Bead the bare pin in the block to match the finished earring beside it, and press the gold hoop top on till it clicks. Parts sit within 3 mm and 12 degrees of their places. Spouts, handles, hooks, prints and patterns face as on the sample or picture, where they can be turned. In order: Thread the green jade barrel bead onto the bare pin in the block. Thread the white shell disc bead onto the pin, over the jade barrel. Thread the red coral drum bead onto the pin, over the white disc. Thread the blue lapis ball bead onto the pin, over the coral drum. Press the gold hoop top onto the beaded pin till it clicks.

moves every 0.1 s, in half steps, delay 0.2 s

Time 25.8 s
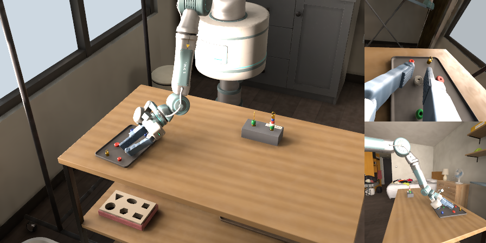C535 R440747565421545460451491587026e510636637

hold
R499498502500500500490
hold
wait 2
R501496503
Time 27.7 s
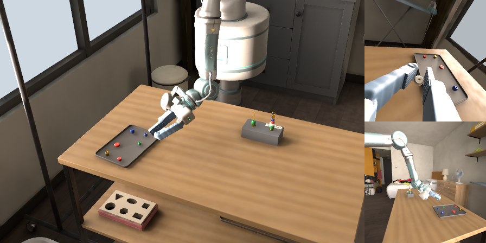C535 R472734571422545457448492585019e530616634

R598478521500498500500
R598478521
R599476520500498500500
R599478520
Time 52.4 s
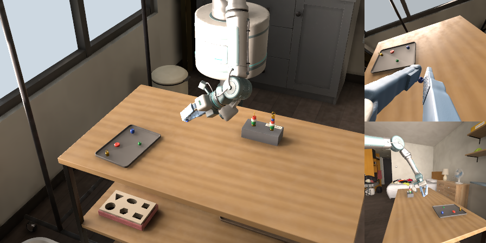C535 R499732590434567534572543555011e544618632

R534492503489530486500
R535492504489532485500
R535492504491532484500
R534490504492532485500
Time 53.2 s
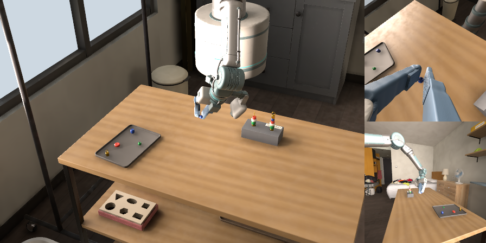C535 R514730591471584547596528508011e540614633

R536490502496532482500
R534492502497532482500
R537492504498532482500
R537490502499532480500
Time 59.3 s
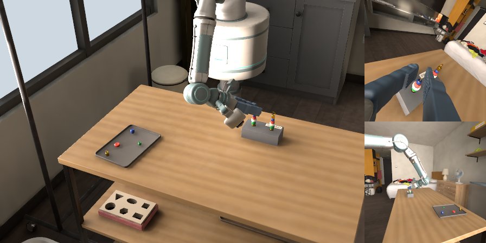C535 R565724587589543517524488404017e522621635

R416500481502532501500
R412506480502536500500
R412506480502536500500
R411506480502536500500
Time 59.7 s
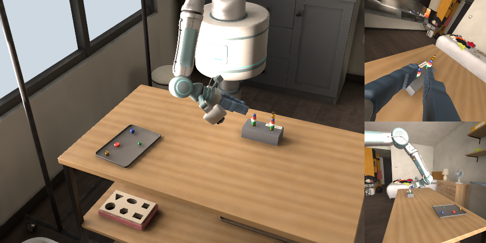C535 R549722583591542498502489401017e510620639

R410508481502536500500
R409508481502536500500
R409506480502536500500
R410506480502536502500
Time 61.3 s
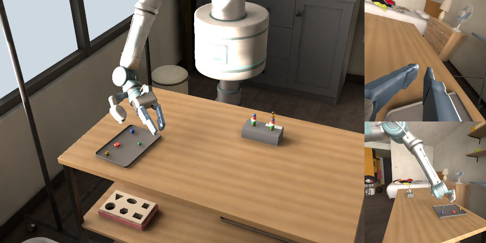C535 R467731564540545420412495453017e480625658

R409506481502538501500
R408506482504538501500
R409506483504536501500
R413510484501532502500
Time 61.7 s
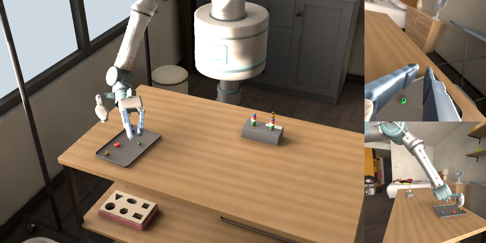C535 R446733560518547413403496478017e477629659

R419514487500528502500
R441512490500518502500
R466508494
R488502498
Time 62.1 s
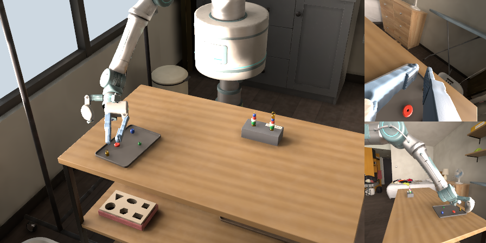C535 R426736557498548412400496500017e475636660

R498498500
hold
hold
hold
hold
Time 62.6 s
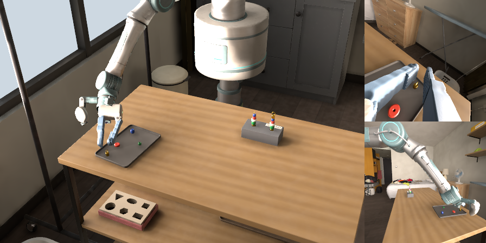C535 R424737556497548412400495501017e475638660

R506496498
hold
hold
hold
R502500502500508500500
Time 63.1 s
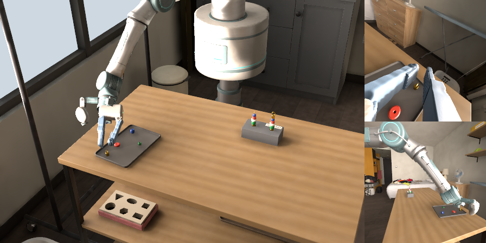C535 R425737556497548412400495501017e475638660

R502506502500518500500
R502510504500526500500
R500512504500530500500
R502518504500524500500
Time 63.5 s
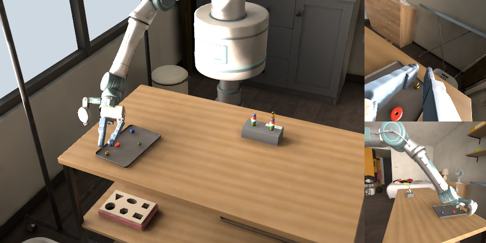C535 R424739556484548414401495515017e477636658

R501524504500518500500
R501526504500510500500
R502522502
R502516501
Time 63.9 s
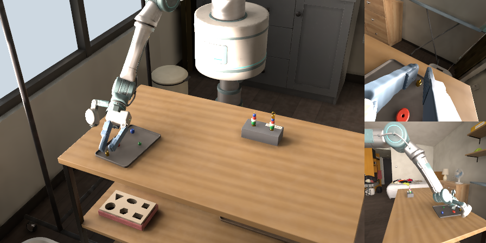C535 R424745557475548416404495526017e480638655

R502510501
R502504501
hold
hold
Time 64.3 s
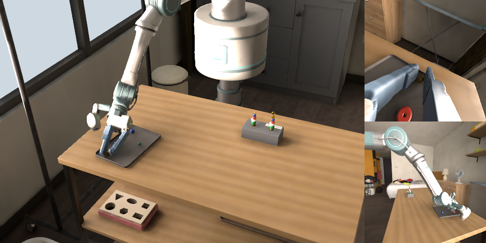C535 R424747557475548416404495526017e480641655

hold
hold
R500496502
hold
R500496502
hold
hold
R502496502500500500483
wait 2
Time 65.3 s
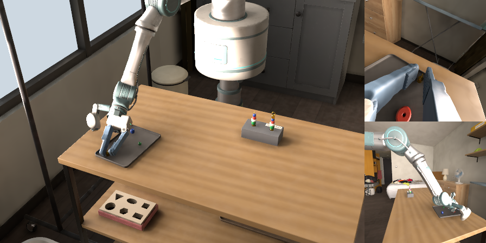C535 R424747557475548416404495526017e480641655

hold
hold
hold
hold
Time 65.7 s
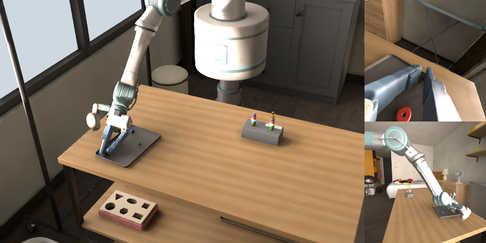C535 R424747557475548416404495526010e480641655

hold
R503484503
R511472504
R537462508500490500500
R566460511500480500500
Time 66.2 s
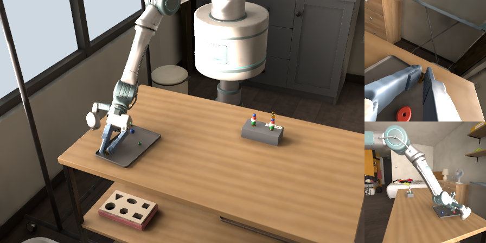C535 R425745557475548416404495526010e480638655

R591464516500472500500
R606474518500468500500
R612480519500466500500
R615480521500464500500
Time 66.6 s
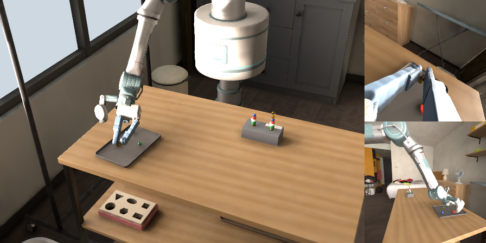C535 R445737561492548413400495506010e483626655

R614480522500464498500
R613480522500464498500
R612480521500464498500
R614480522500462500500
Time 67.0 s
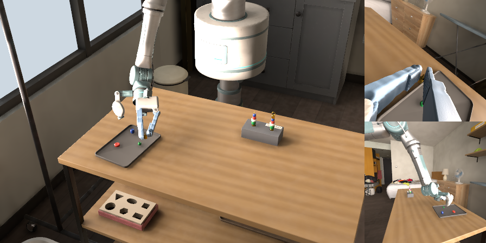C535 R466734565512548413401495484010e486617654

R614480523500462500500
R613480523500464500500
R612480523501464498500
R612480524499464497500
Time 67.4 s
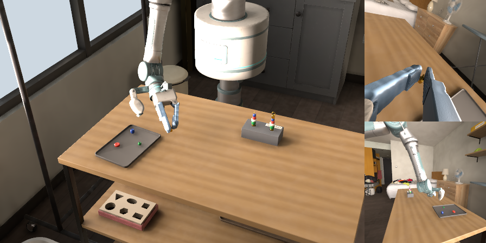C535 R494729570537549421411495456010e491611653

R611480524498464499500
R611478525500464500500
R611478527501464498500
R610480527500466500500
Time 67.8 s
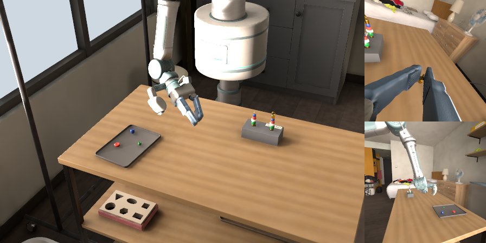C535 R517725575556548433425495434010e499606650

R609480525500466500500
R607480526500464500500
R606480527499464498500
R606480526499466498500
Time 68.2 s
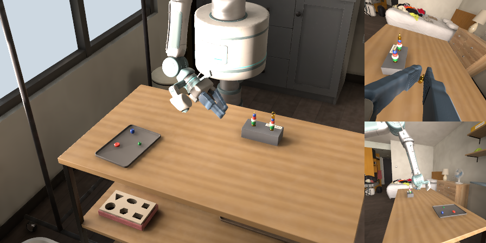C535 R538722579569549447442495419010e508602646

R599486525502470499500
R587494522502476499500
R562500517
R536504510499496498500
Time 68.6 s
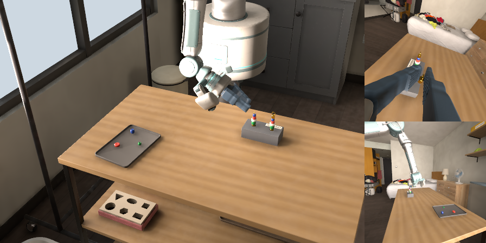C535 R560719584580549464461496408010e520600643

R515502507
R503500503
hold
hold
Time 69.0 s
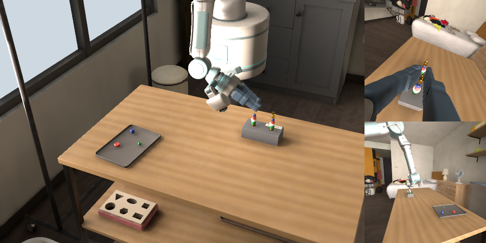C535 R565720585581548465463496407010e522601642

hold
hold
hold
R497496503
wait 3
R501500502
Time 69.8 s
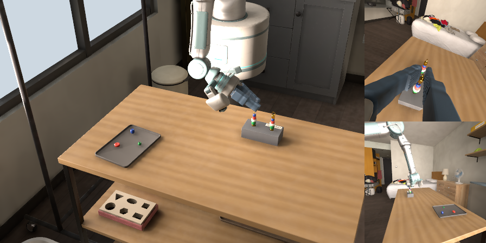C535 R564720585581548465462496407010e522601642

R501504502
R501508502
R499508503
R499508503
R499508503
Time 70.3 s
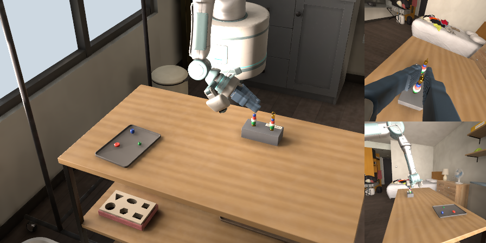C535 R564722585581548465463496407010e522603641

R501508502
R501508502
hold
R499496504
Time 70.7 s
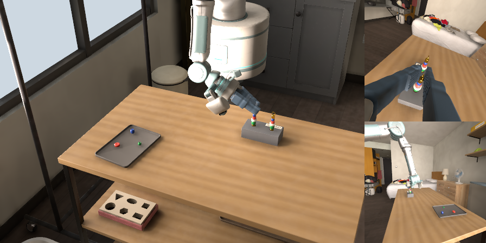C535 R564724585581548465462496407010e522605640

hold
hold
hold
hold
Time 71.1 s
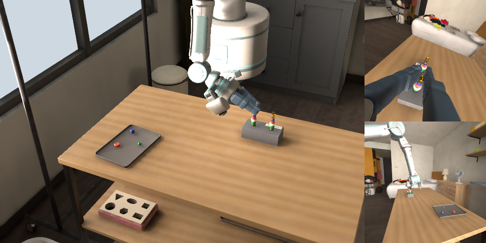C535 R564724585581548465462496407010e522604640

hold
R499498503
R499502503
R501504504
R501508504
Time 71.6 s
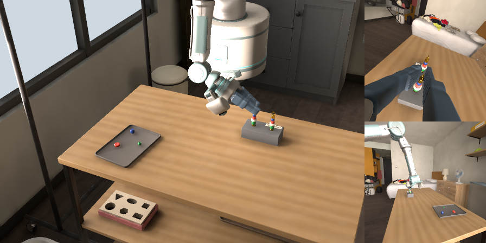C535 R564724585581548465462496407010e522605640

R501512504
R502516506
R502520506501500502500
R500498500500500500500
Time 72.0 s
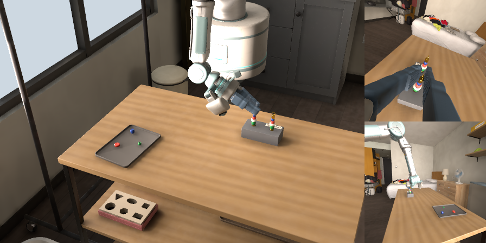C535 R564724585581547465462495407010e521605640

R501496502501500502500
R503498501
hold
hold
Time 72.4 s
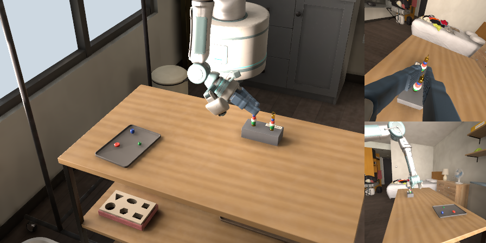C535 R564725585581548465462495407010e522605640

hold
R501494504
R501492504
hold
hold
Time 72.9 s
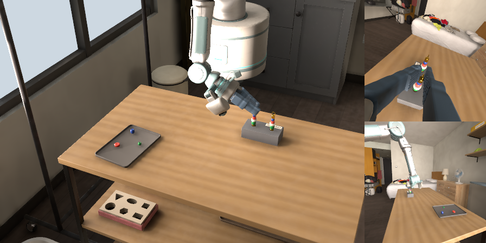C535 R564724585580548465462495407010e522604640

R499496504
hold
hold
R501498502
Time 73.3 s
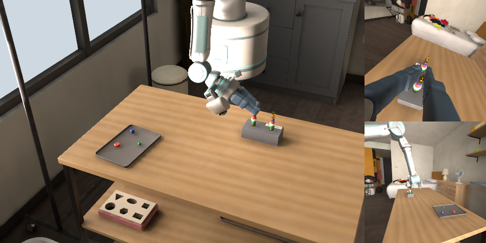C535 R564724585580548465462495407010e522604640

R501500502
R499502504
R499504504
hold
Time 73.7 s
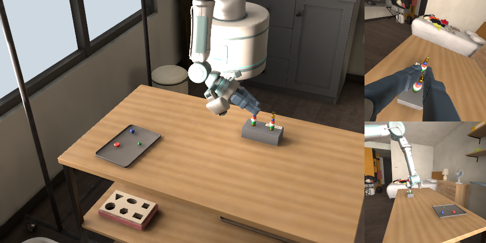C535 R564724585580548465462495407010e522604640

R499496503
R501496502
hold
hold
hold
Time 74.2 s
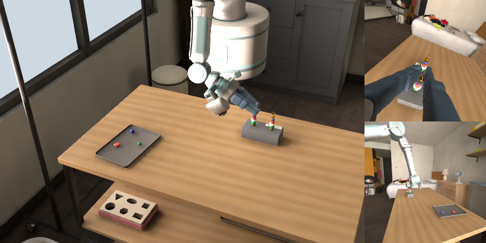C535 R564725585580548465462495407010e522605640

hold
R499498504500500500512
hold
hold
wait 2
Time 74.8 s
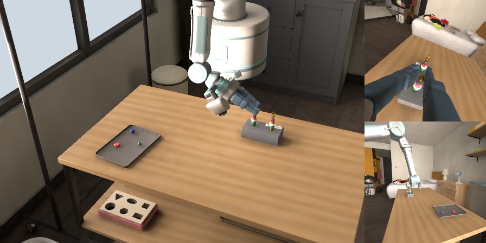C535 R564725585580548465462495407022e522605640

hold
R500484500
R498470501500500500508
R494454502
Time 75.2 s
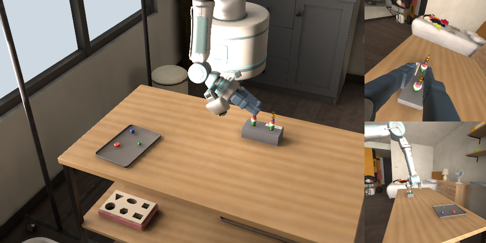C535 R564724585580548465462495407022e522604640

R489440504
R474436511
R462440518
R466454517
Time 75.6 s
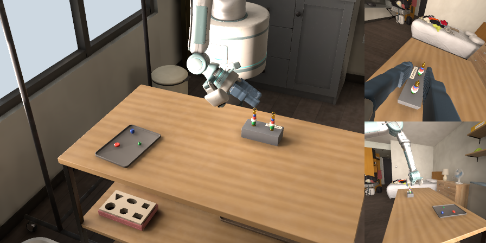C535 R561712586580548465462495408030e521594645

R479470512
R491486505
R497494503
hold
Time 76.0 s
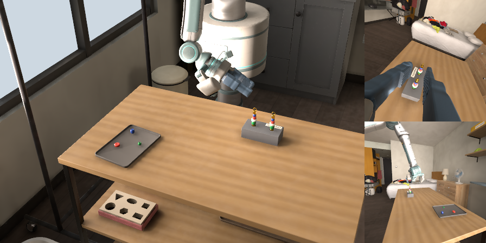C535 R556706588580548465462495407030e518589650

hold
hold
hold
hold
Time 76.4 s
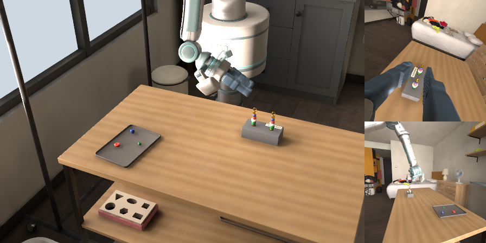C535 R556706588580548465462495407030e518589650

hold
hold
hold
hold
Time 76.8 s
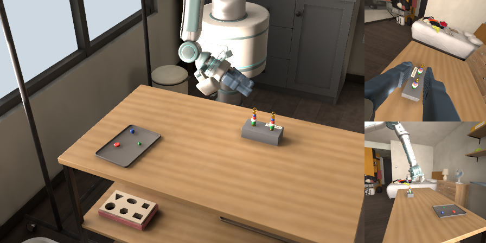C535 R556706588580548465462495407030e518589650

done
